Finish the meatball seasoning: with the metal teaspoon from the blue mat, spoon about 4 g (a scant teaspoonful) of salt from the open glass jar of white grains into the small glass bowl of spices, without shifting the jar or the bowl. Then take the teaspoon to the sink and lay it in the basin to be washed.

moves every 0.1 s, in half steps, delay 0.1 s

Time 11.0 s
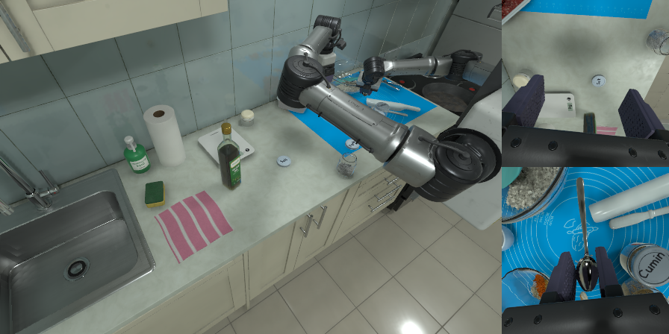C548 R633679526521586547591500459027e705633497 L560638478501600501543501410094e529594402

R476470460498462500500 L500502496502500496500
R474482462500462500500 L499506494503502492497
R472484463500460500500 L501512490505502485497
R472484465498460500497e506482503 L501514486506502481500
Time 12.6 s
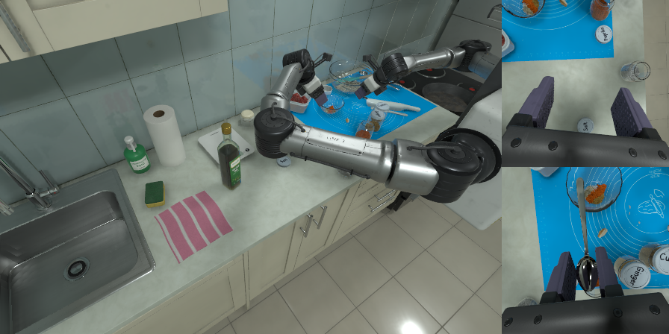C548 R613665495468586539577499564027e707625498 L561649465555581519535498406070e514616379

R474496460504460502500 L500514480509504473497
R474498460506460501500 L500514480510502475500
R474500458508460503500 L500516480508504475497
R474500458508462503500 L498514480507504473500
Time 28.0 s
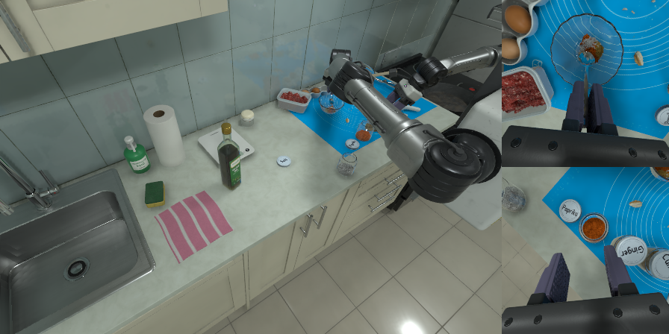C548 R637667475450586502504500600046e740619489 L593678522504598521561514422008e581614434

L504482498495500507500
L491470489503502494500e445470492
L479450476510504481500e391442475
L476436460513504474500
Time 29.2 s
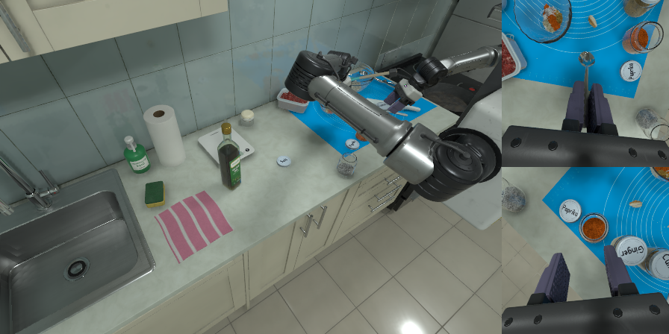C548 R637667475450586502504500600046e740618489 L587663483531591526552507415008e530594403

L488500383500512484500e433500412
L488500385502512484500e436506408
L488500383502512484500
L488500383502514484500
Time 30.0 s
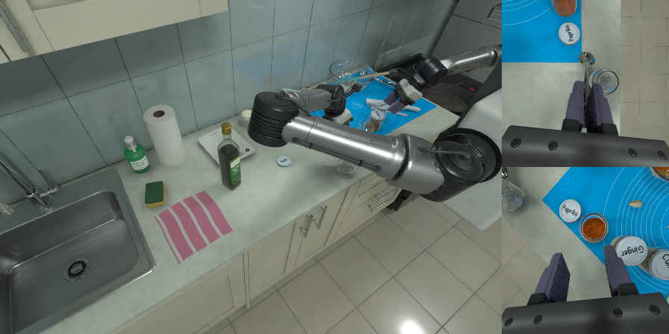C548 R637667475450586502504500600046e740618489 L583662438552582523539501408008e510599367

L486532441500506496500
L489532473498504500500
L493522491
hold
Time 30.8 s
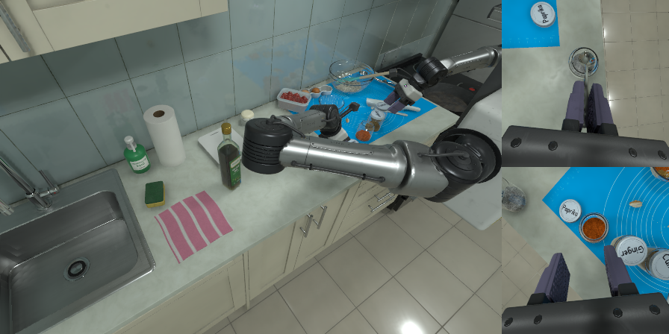C548 R637667475450586502504500600046e740619489 L579669425555581519534499406008e507603357

L513512505489498531500
L513516505487500533500
L515522505488500535500e533460585
L517528506488500535500e539466590
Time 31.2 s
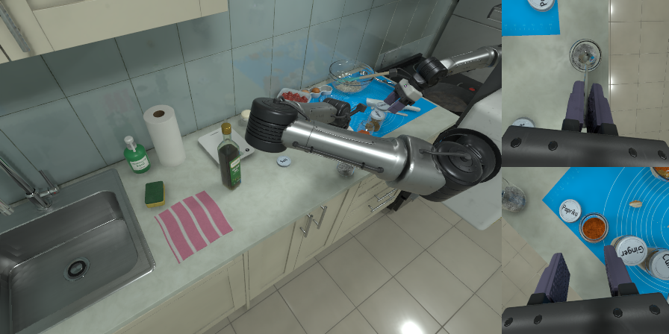C548 R637667475450586502504500600046e740619489 L582672426538592513535499406008e510597367

L519532506488500535500e548474596
L519534506488500535500
L517532506490500535500
L513530505491500531500
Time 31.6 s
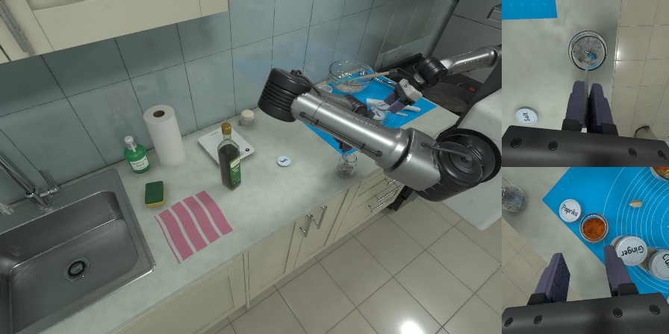C548 R637667475450586502504500600046e740619489 L586679427510599503535499406008e522591391

L508528503494500521500
L504524502
L500518500503500490500
L498510498509500473500
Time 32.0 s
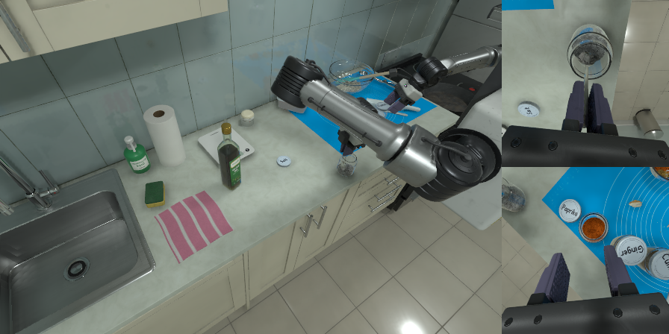C548 R637667475450586502504500600046e740619489 L587684428499600500535500406008e526593397

L498508498512500465500
L498510500512500463500e455534438
L500512500512500465500e462534442
L500512500512500465500
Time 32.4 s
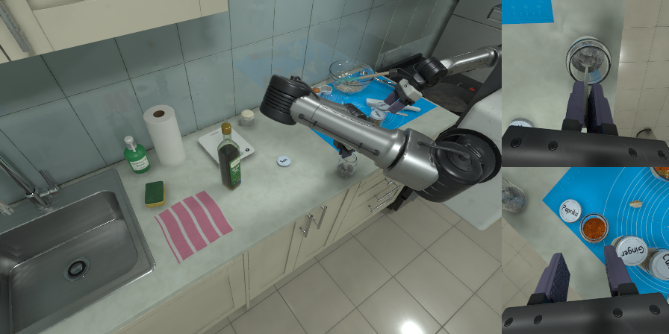C548 R637667475450586502504500600046e740618489 L587686427520598507535499406008e518599387

L496506496513500467500e463550429
L490500497511500469500e464552423
L483496494509500469500e468546423
L479492494511500467500e476536424
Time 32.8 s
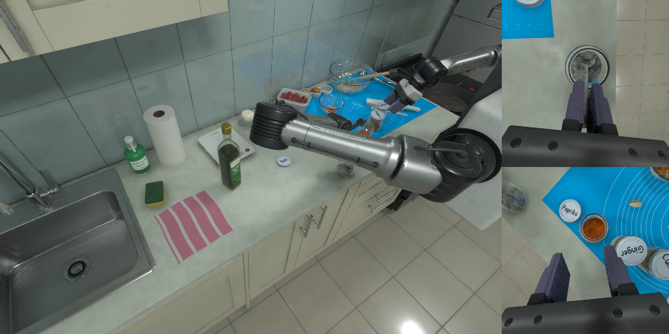C548 R637667475450586502504500600046e740618489 L586688427545588516535499406008e510610370

L479492494513500467500
L479494492513500467500
L481498492511500467500
L481498494511500469500
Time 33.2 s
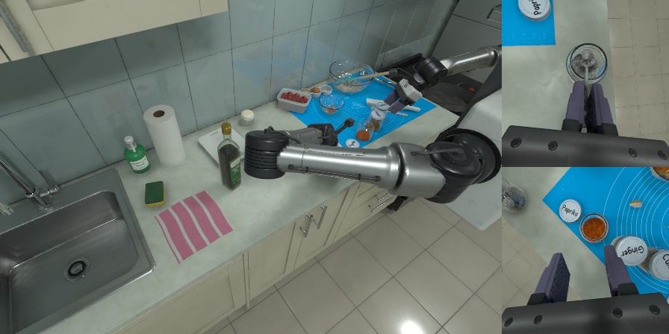C548 R637667475450586502504500600046e740619489 L582686426562575522535499406008e507616358

L481496494508500477500
L481490494507500485500
L483492496506502483500
L485494495508502475500
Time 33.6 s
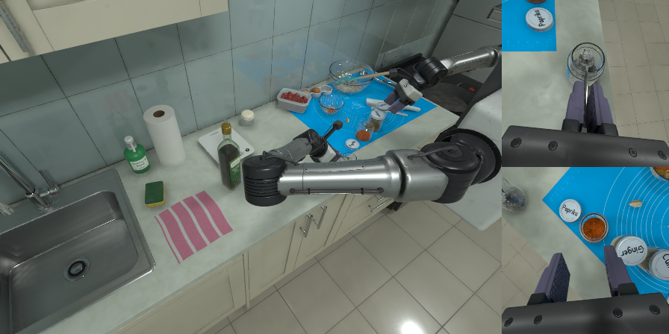C548 R637667475450586502504500600046e740619489 L578685424574562526535499406008e507624347

L487494495509500469500
L489492495511498469500
L488490497511498471500
L490486497511500473500
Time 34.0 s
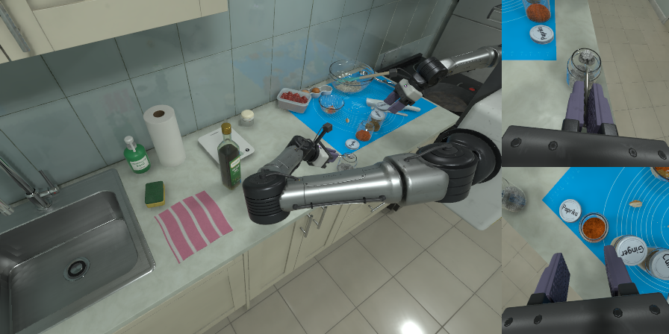C548 R637667475450586502504500600046e740619489 L575683423585542530534498406008e508633338

L494480499508500477500
L498476500506500483500
L501478506
L501486512e499496510
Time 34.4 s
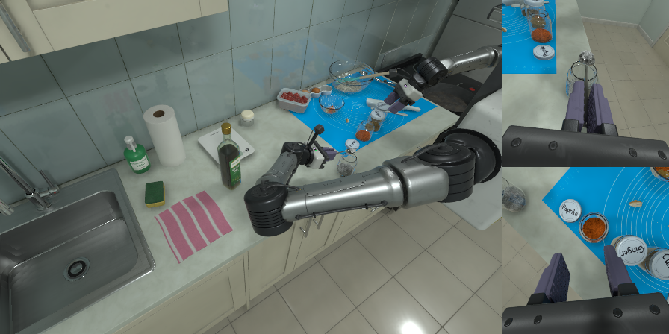C548 R637667475450586502504500600046e740619489 L573679423590528533534499406008e509636336

L501490528e499496526
L498492544500496500500e500500536
L497492569500494500500
L497496585500492500500
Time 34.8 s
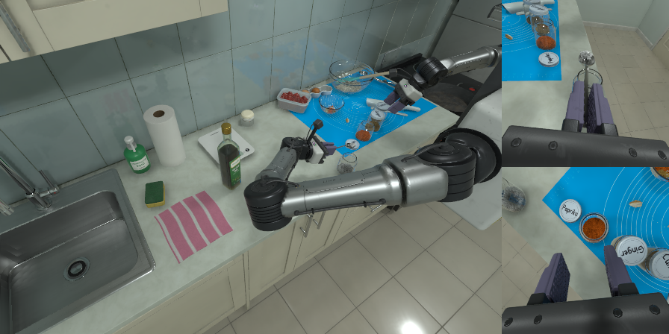C548 R637667475450586502504500600046e740618489 L573677430590528534536499407008e509636343

L496498599500490500500
L496502603500488500500
L497504605498486502500
L497504607498486502500e520506582
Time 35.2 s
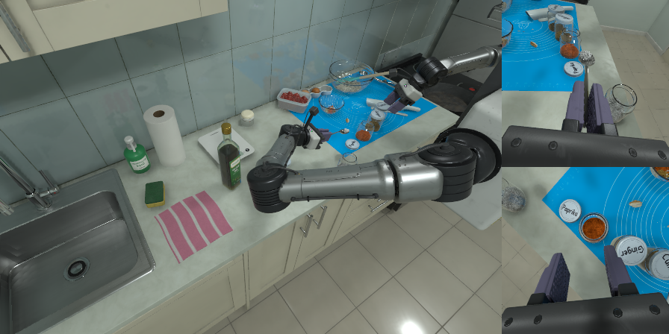C548 R637667475450586502504500600046e740618489 L572677448588527539541498409008e511639355

L497504607500486502500e525506584
L497504607500488500500e530510581
L497506607500488500500e534510581
L497504607500486502500
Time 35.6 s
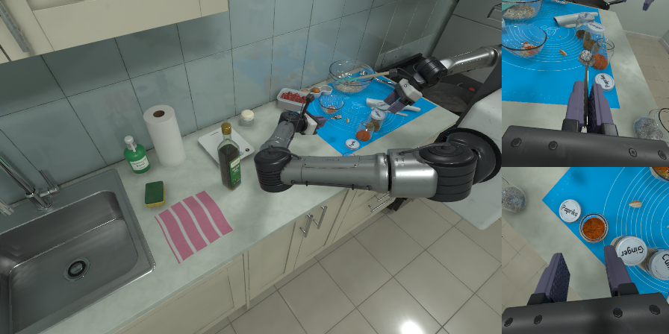C548 R637667475450586502504500600046e740618489 L571678470584528546549498413008e516641372

L495504607500486502500
L497504605500488502500
L500508602498488502500
L506508598498488504500
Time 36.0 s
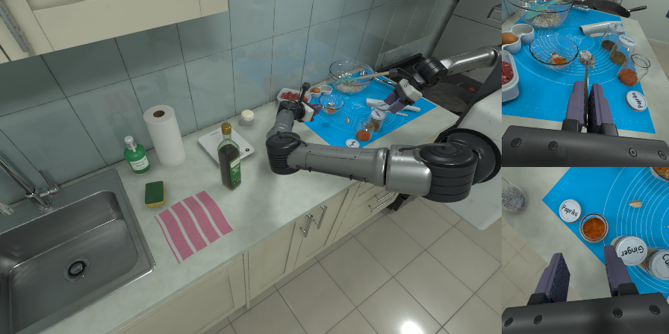C548 R637667475450586502504500600046e740618489 L570679494579529554556498417008e528643394

L517510585497490506500
L525514570495494509500
L533516551495496509500
L534514537495498509500
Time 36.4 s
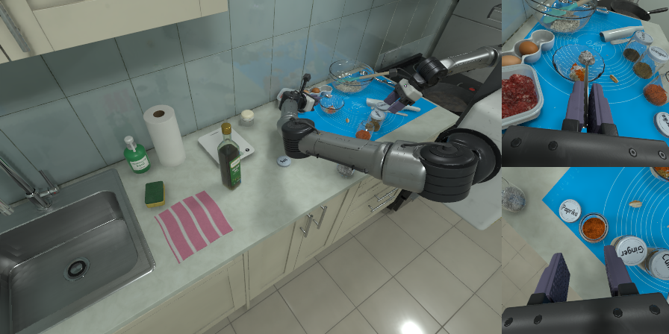C548 R637667475450586502504500600046e740619489 L574681511575534557561498421008e540642407

L527512523495498507500
L518508514497500506500
hold
hold
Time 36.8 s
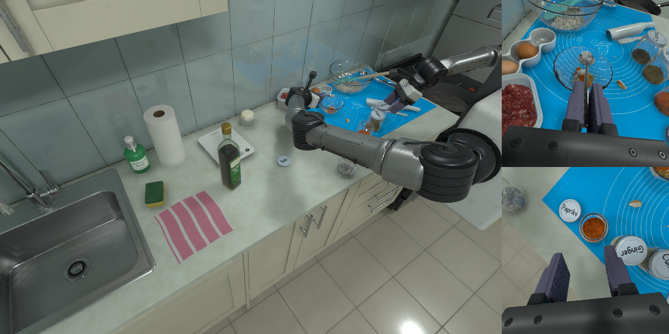C548 R637667475450586502504500600046e740619489 L579683515573539556561499421008e544641411

L500502500
hold
hold
hold
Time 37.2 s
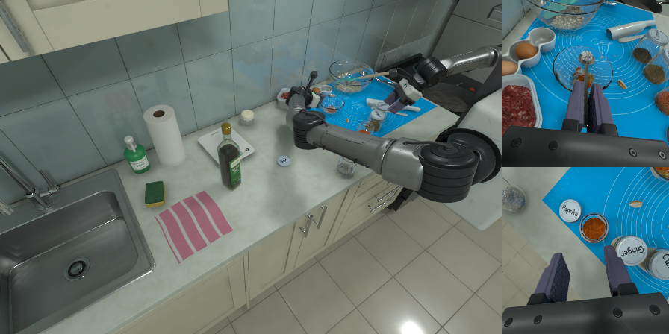C548 R637667475450586502504500600046e740619489 L579683516573539556561499421008e544641412

L502500502495498509500
L506500503490498517500
L511496505485500526500e502442522
L513498505483500530500e509434527
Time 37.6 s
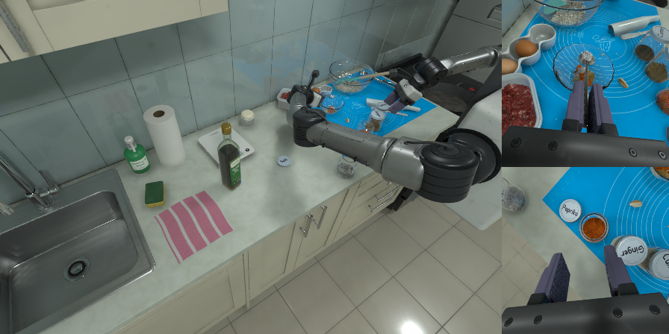C548 R637667475450586502504500600046e740618489 L580683516570545555562500422008e544638413

L511498507481500532500e519430530
L513500505481500532500
L513496507481498532500
L517494506483496532500
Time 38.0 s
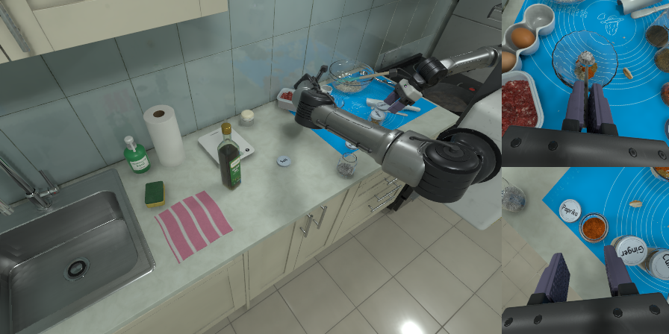C548 R637667475450586502504500600046e740618489 L583683517556568547562503421008e549622420

L519492508483496532500
L521490508481496532500
L521488510481496534500
L521488510483496534500
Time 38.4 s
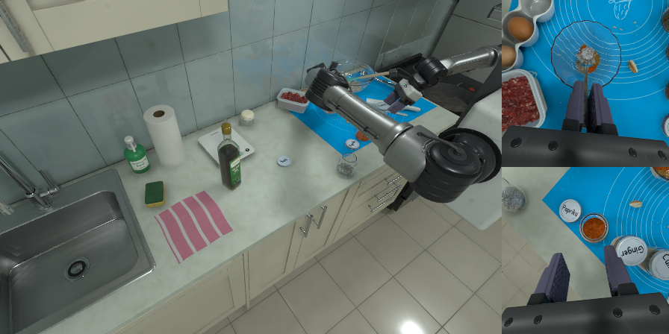C548 R637667475450586502504500600046e740618489 L586682519540583539563507422008e557613426

L521490510483496532500e567486527
L523490508481496532500e569500523
L523488508481496532500e575508523
L521486510483498532500e580516520
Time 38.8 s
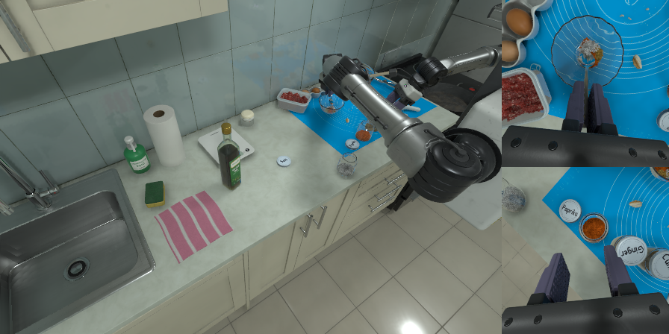C548 R637667475450586502504500600046e740618489 L590679521518594528563511423008e571609431

Re500500500 L519490508485498528500e576528516
L515490505488498521500e563530510
L504484498495498509500e508498501
L491472489504500496500e449466493
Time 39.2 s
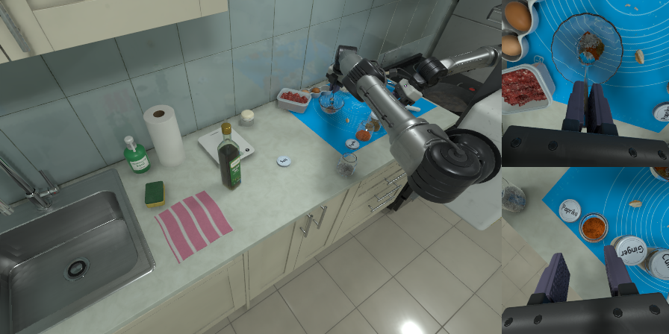C548 R637667475450586502504500600046e740618489 L594677522499598517562515423008e586613435

L478452478510502483500e395440477
L474436466513504474500e376434464
L469442449511504475500
L463458431508504479500
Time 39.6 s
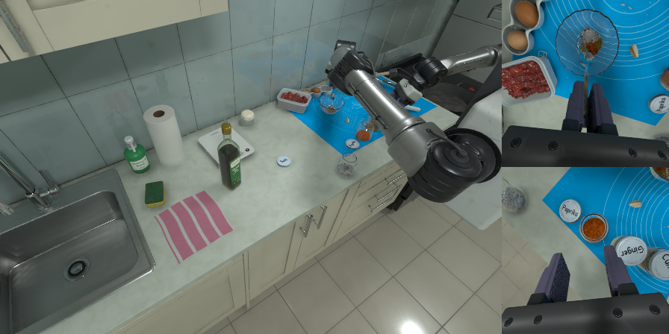C548 R637667475450586502504500600046e740618489 L590666517509597524562513423008e563600428

L457476416504502483500
L452488406503500488500
L452496400501500490500
L451498398501500492500
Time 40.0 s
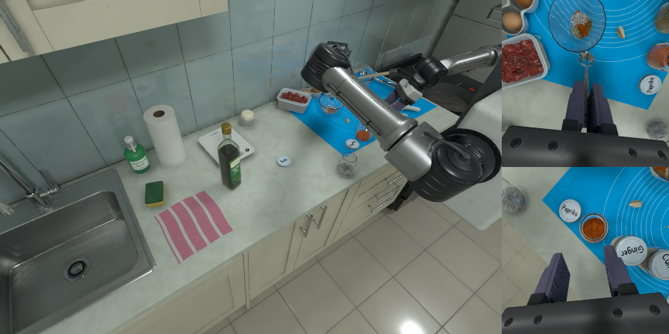C548 R637667475450586502504500600046e740618489 L583662502518594528563511423008e546593417

L452498400501500492500
L450496401501500490500e427478415
L450496401501500490500
L452496400501500492500
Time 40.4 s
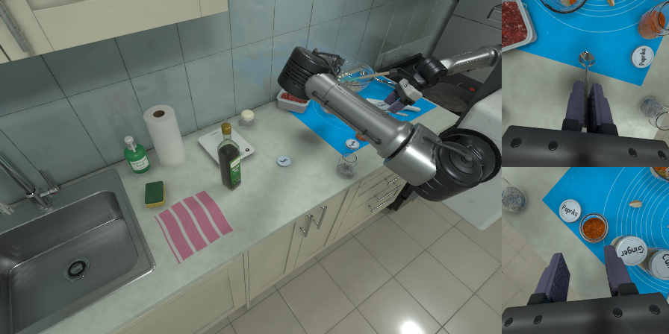C548 R637667475450586502504500600046e740618489 L573661481524593529563508423008e529588400

L452498400501500492500
L452496402501500492500
L450498401501500490500
L450498401501500490500e456510388
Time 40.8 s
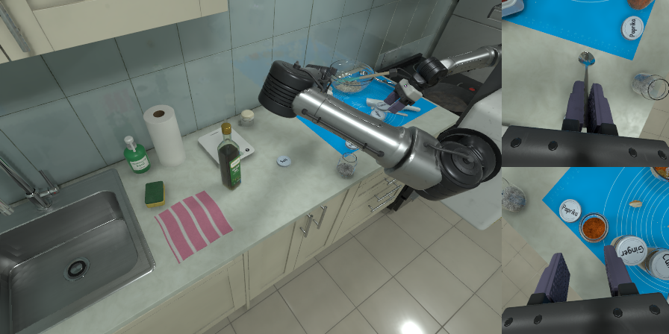C548 R637667475450586502504500600046e740618489 L563660461528591531564506423008e517586379

L452498400501500492500
L452496402501500492500e468532379
L452496402501500492500e470550366
L452498400501498492500
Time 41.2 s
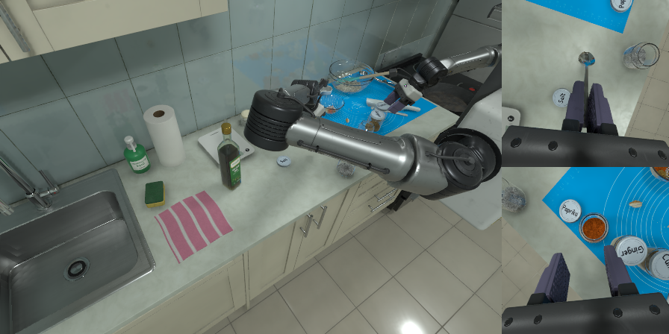C548 R637667475450586502504500600046e740618489 L552659438534588533565503424008e508593347

L452496402501498492500
L455496410501500492500
L465498429501500492500
L477500452
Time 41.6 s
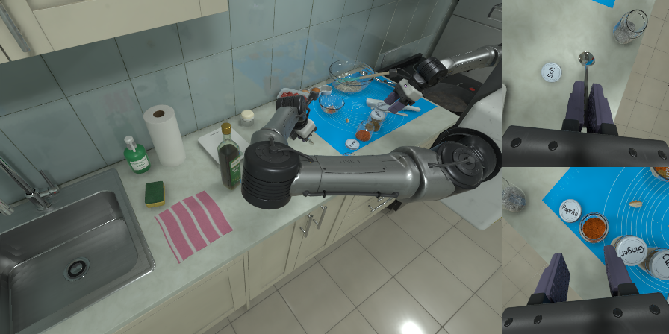C548 R637667475450586502504500600046e740618489 L543658419539585534565501424008e508601323

L488500477
hold
hold
L500500500
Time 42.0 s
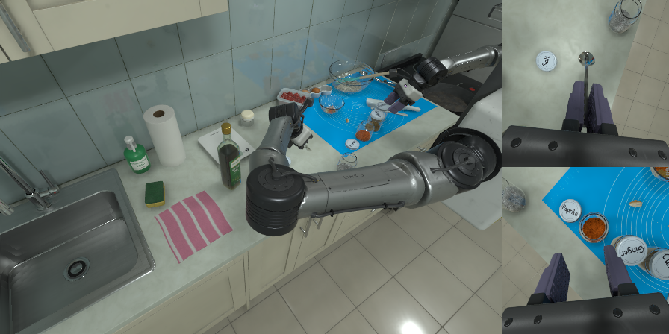C548 R637667475450586502504500600046e740618489 L540658414540585535565500424008e509603319

hold
B500503500
B500509500
B500516500
B500522500
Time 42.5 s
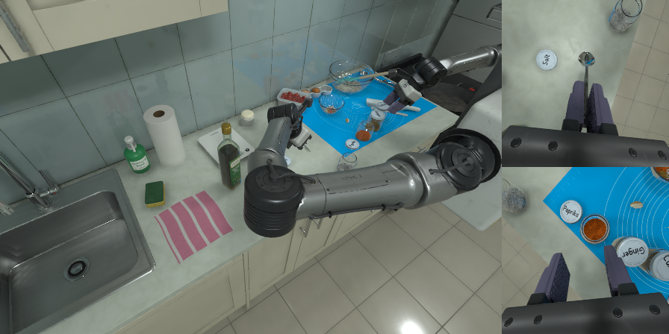C548 R636667474450586502504500600046e739618488 L539658413540585535565500424008e508603318

B500528500
B500534500
B500540501
B500546501
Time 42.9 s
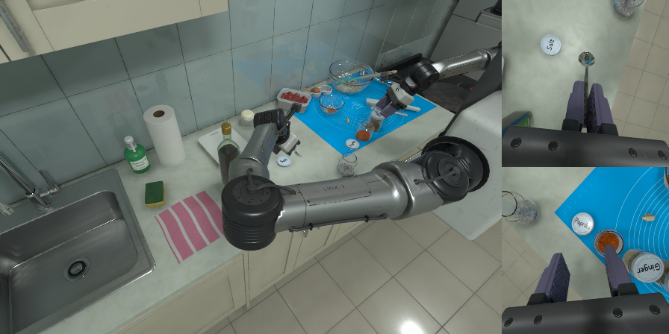C548 R623667466450586502504500600046e726618480 L526658405540585535566500424008e495603310

B500551501
B500556500
B500560500
B501564500
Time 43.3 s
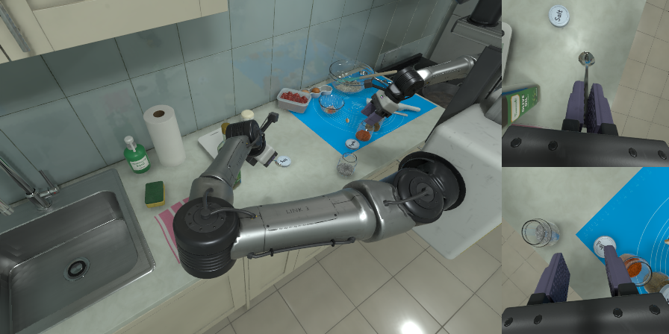C548 R604667454450586502504500600046e707618468 L507658393540585535566500425008e476603298

B501567501
B500570501
B500572501
B500575500
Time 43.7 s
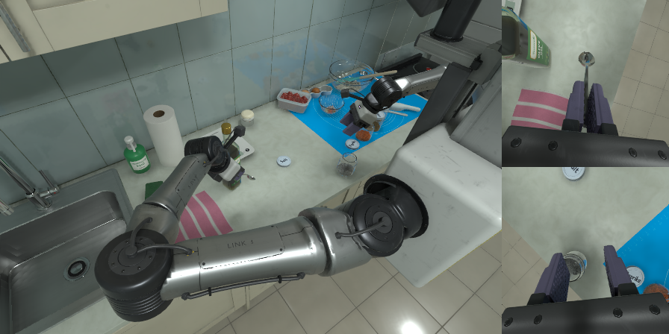C548 R583667440450586502504500600046e689618457 L486658379540585535566500425008e458603286

B500576500
B501576501
B501576501
B500576501
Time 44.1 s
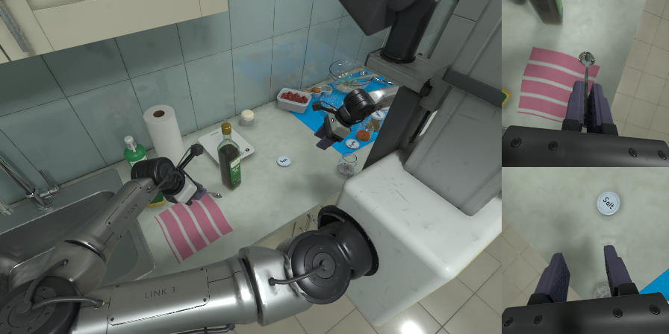C548 R555667423450586502504500600046e662618440 L459658362540585535566500425008e431603269

B500576500
B501575501
B501572501
B501569501
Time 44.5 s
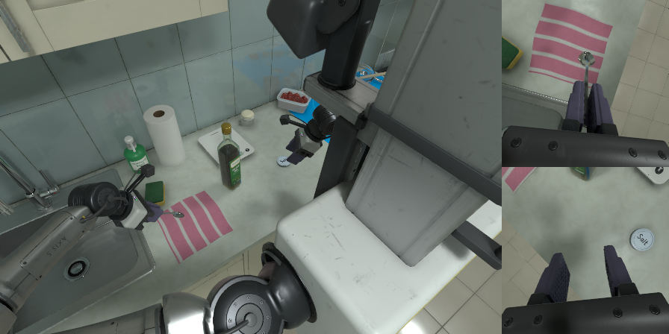C548 R528667406450586502503500600046e635618423 L432658344540585535566500425008e405603251

B501566500
B500563500
B500558500
B501554501
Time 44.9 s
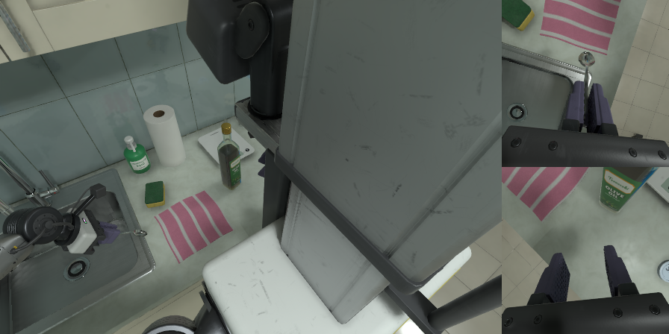C548 R506667391450586502503500600046e611618408 L409658329540585535566500425008e381603236

B501549501
B500544500
B500538500
B501533500
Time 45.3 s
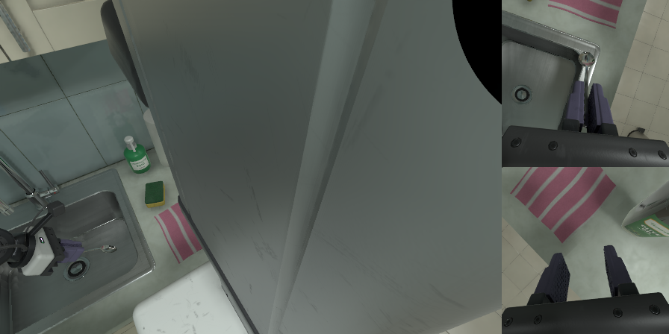C548 R489667380450586502503500600046e593618397 L392658319540585535566500425008e364603225

B501526500
B500520500
B500513500
B500507500
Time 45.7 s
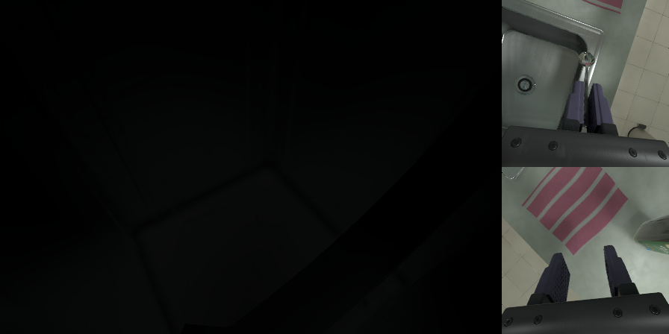C548 R480667375450586502503500600046e583618390 L383658313540585535566500425008e353603218

hold
hold
hold
hold
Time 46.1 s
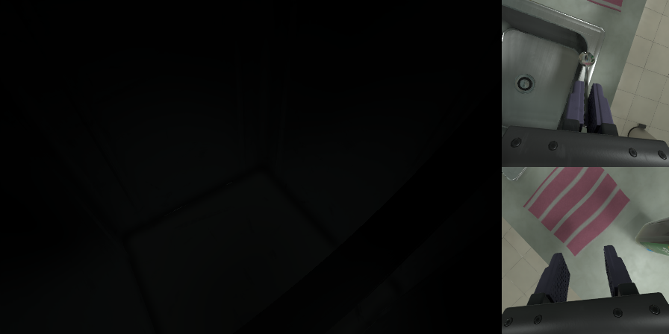C548 R479667375450586502503500600046e582618390 L383658313540585535566500425008e352603217

hold
hold
L498502502500500500506
L485512514
L467524528502498498500
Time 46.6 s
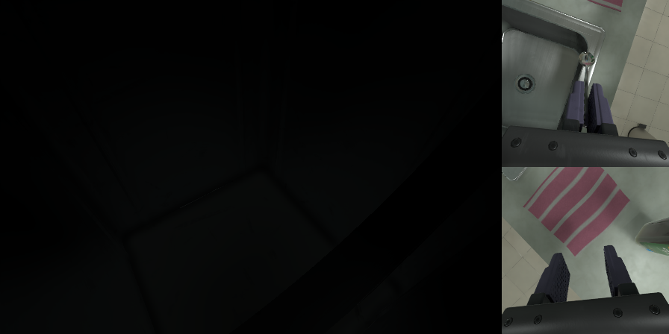C548 R479667375450586502503500600046e582618390 L383658313540585535566500425008e352603218

L446538546504498496500
L431550557503498494500
L424558564503498494500
L422560564506496495500e491520573
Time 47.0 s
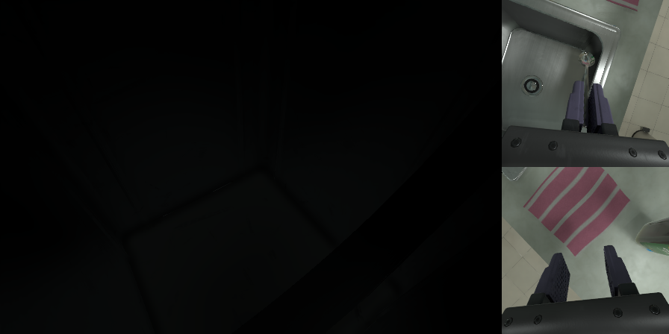C548 R479667375450586502503500600046e582618390 L373666321542583536567499426009e351604226

L426564562506496497500e494524575
L435570557504496498500
L456586541502498498500
L474602525
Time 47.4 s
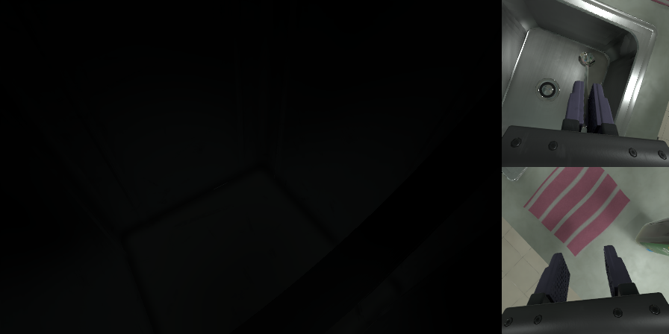C548 R479667375450586502503500600046e582617390 L356681335544580540569499427009e349612244

L487614515502500500500
L491618513
L493618513e515568545
L493616513e519570548
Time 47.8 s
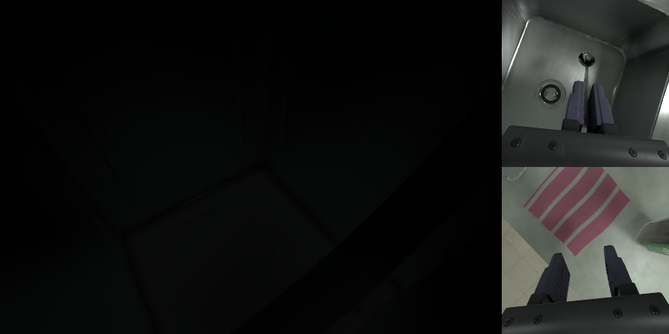C548 R479667375450586502503500600046e582618390 L353704338545580540568499427009e351626254

L493614511e525574548
L495604511
L497588506
L498566502
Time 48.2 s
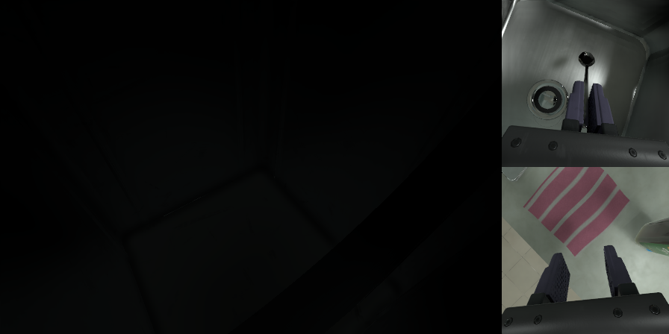C548 R479667375450586502503500600046e582618390 L352725340545580540568499427009e355638261

L494548497
L491540493
L487534489
L487532487
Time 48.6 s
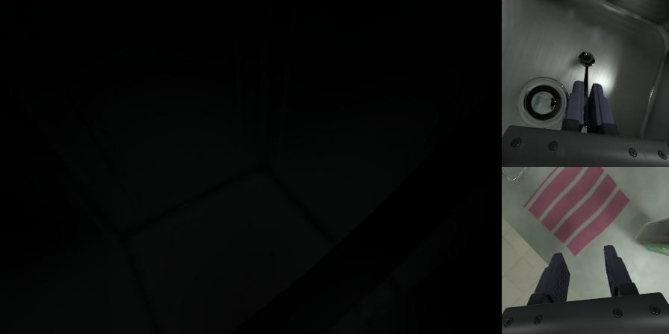C548 R479667375450586502503500600046e582618390 L351737340544580541569499427009e361649266

L487534487
L489536489
L491536491
L491534493
